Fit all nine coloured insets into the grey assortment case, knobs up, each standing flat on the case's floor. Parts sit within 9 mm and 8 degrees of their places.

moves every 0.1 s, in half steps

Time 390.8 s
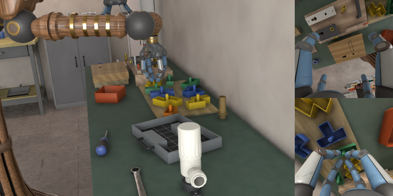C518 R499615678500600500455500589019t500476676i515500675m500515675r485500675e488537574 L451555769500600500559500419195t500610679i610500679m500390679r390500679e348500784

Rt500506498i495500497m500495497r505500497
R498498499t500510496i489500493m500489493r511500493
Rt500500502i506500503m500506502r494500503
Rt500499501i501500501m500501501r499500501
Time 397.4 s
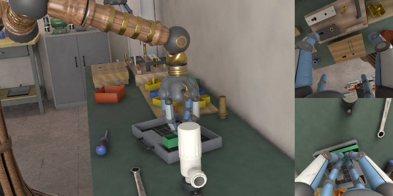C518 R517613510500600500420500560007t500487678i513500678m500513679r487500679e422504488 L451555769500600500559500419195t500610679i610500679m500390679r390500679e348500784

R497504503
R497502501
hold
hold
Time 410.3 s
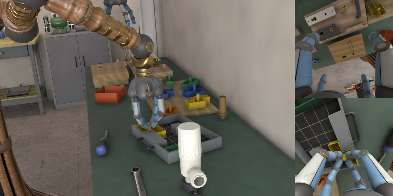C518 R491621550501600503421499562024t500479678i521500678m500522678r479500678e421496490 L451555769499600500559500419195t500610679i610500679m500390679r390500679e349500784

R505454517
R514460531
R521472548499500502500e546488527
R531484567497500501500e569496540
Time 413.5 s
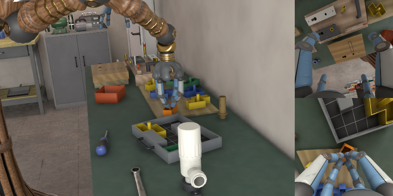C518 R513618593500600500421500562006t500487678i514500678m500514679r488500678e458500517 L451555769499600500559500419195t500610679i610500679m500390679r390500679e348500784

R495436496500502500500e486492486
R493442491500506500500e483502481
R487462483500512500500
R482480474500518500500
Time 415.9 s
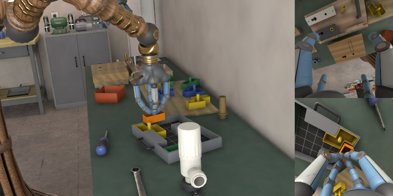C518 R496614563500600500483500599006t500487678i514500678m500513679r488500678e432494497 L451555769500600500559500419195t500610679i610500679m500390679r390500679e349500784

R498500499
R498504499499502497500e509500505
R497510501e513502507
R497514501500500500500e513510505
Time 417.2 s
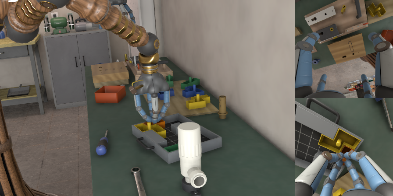C518 R496623563500600500484500599006t500487678i514500678m500513679r488500678e435498497 L451555769500600500559500419195t500610679i610500679m500390679r390500679e348500784

hold
Rt500514491i479500486m502478486r520501486
R498498499t500505497i492500496m500492496r507500496
R498500499t500499500i501500500m500501500r499500500
Rt500499500i501500500m500501500r499500500
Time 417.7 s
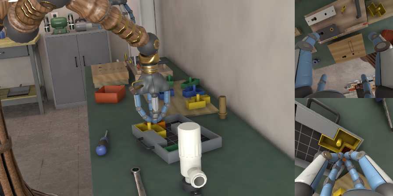C518 R496623563500600500484500599009t500486678i515500679m500515679r487500678e435498497 L451555769500600500559500419195t500610679i610500679m500390679r390500679e349500784

Rt500498500i502500500m500502500r499500500
Rt500498500i502500500r498500500
R497498501t500494500i505500500m500506500r494500500
R496488501t500491501i507500500m500508500r492500500
R496474501t500491501i505500500m500509500
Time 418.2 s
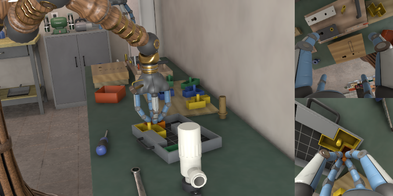C518 R496622563500600500484500599020t500480678i520500679m500520679r481500678e435498497 L451555769499600500559500419195t500610679i610500679m500390679r390500679e349500784

R497462508t500497500i502500500m500504500
R498456518m500501500e504474512
R497460537500502500500e518474521
R497470554t500501500m500499500e532484529
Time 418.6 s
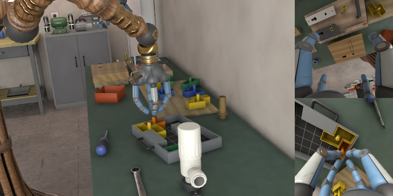C518 R495614567500600500485500599027t500477679i523500679m500523679r477500679e435492499 L451555769500600500559500419195t500610679i610500679m500390679r390500679e348500784

R499484574500504500500e549496537
R499494591500504500500e565512545
R498498599500504500500e569544538
R497498603500504500500e569544540
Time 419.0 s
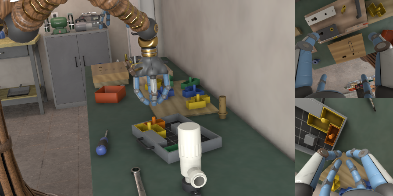C518 R496612586500600499488501599026t500477679i523500679m500523679r477500679e446495507 L451555769500600500559500419195t500610679i610500679m500390679r390500679e349500784

R498498601500504500500e573528558
R497498603500504500500e571514568
R496498605503504499500e567512573
R497498603503504499500e564514576
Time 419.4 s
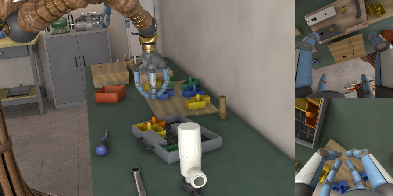C518 R496612609500600500491500600026t500477679i523500679m500523679r477500679e461499521 L451555769499600500559500419195t500610679i610500679m500390679r390500679e348500784

R498498601500504500500e562516577
R498498601500504500500e559516585
R497498603501506498500e554514587
R497498603e549516590
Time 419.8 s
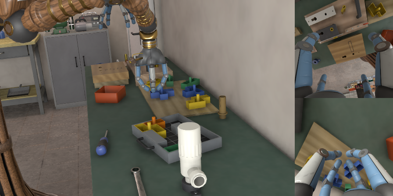C518 R496612632500600499495501600026t500477679i523500679m500523679r477500679e473501539 L451555769499600500559500419195t500610679i610500679m500390679r390500679e348500784

R497498603502504501500e544518590
R497496603502504501500e540520591
R497496603501504498500e536518596
R498498601501504498500e531518598
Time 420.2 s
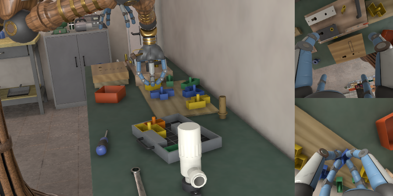C518 R496612655500600499498501600026t500477679i523500679m500523679r477500679e482504559 L451555769499600500559500419195t500610679i610500679m500390679r390500679e348500784

R500498602503504499500e525520596
R499498604503504499500e520520599
R497498603501504498500e515522599
R496498600500504500500e511524600
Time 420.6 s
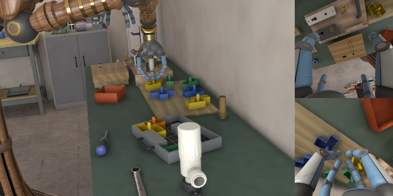C518 R496612678500600499501501600026t500477679i523500679m500523679r477500679e486507580 L451555769500600500559500419195t500610679i610500679m500390679r390500679e348500784

R497498597502504501500e506522596
R500498589503504499500
R498500571501504498500
R497504554
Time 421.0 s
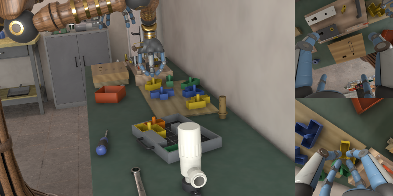C518 R496613698499600499504501600026t500477679i523500679m500523679r477500679e487511598 L451556769500600500559500419195t500610679i610500679m500390679r390500679e348500784

R498508535
R500510519503502499500
R500508506
R500506500
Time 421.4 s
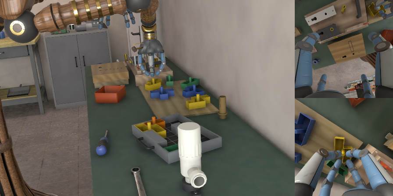C518 R496615703500600500506500600026t500477679i523500679m500523679r477500679e487514603 L451555769500600500559500419195t500610679i610500679m500390679r390500679e348500784

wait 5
R499498497
hold
R499498497
hold
hold
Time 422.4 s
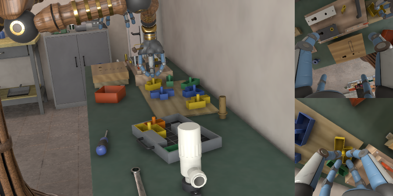C518 R496615703500600500506500600026t500477679i523500679m500523679r477500679e487514603 L451555769500600500559500419195t500610679i610500679m500390679r390500679e348500784

R499512497t500502500i498500500m500498500r502500500e500508513
R499524497t500505500i496500500m500496500r505500500
R499528497i496500500m500495500
R497526497t500505500i495500500m500495500r505500500
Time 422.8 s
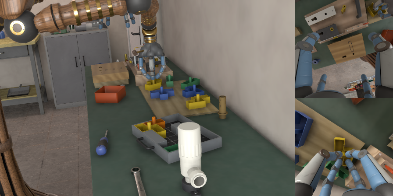C518 R497620703500600500506500600019t500481679i520500679m500520679r481500679e487516604 L451555769500600500559500419195t500610679i610500679m500390679r390500679e348500784

R496520499t500505500i495500500m500495500r505500500
R498510499t500505500i495500500m500495500r505500500
R498502499t500505500i495500500m500495500r505500500
Rt500499500i495500500m500499500r501500500
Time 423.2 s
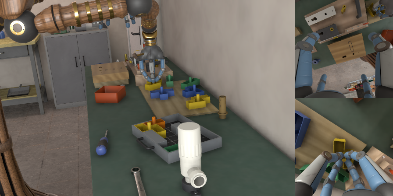C518 R496623703500600500506500600010t500486679i515500679m500516680r485500680e487518604 L451555769500600500559500419195t500610679i610500679m500390679r390500679e348500784

Rt500504497i494500496m500493496r507500496
Rt500512492i483500489m500482488r518500488
R498492499t500518489i476500483m500474483r526500483
R498478499t500514492i481500488m500480488r520500487
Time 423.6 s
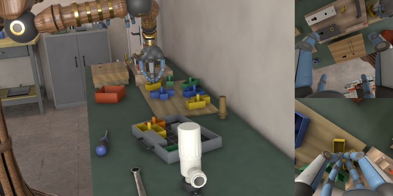C518 R496622703500600500506500600007t500487678i513500678m500514678r486500678e487518604 L451556769500600500559500419195t500610679i610500679m500390679r390500679e348500784

R499456497e497478503
R499440497i481500488m500480488r520500487e496468501
R499436491e496470492
R499442478t500515491i479500486m500478486r522500486e498474482
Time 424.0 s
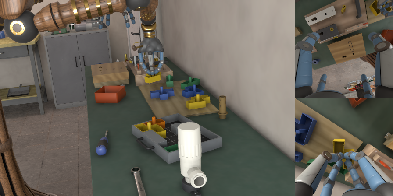C518 R496611702500600500506500600007t500487678i513500678m500514678r486500678e486511602 L451555769500600500559500419195t500610679i610500679m500390679r390500679e348500784

R502462460t500517490i476500484m500476484r524500484e500480470
R506480443500502500500t500518489i474500482m500473482r527500482
R508492418500504500500t500519488r528500481
R509496399e499490421
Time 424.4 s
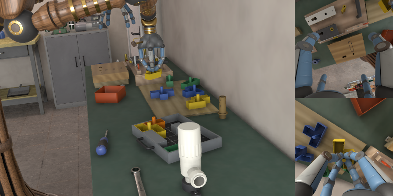C518 R498606690501600500507500600007t500487678i513500678m500514678r487500678e486506589 L451556769500600500559500419195t500610679i610500679m500390679r390500679e348500784

R509498391499504502500e493486413
R509498391499504502500e490490409
R510498389498504499500e486492410
R509498391498504499500e481492410
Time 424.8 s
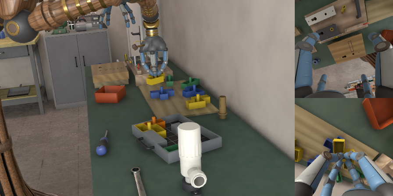C518 R500606666501600500510500600007t500487678i513500678m500514678r487500678e483502567 L451555769500600500559500419195t500610679i610500679m500390679r390500679e348500784

R508498390499504502500e477494411
R509498391499504502500e472494411
R510498389499504502500e468494416
R510498389498504499500e464496417
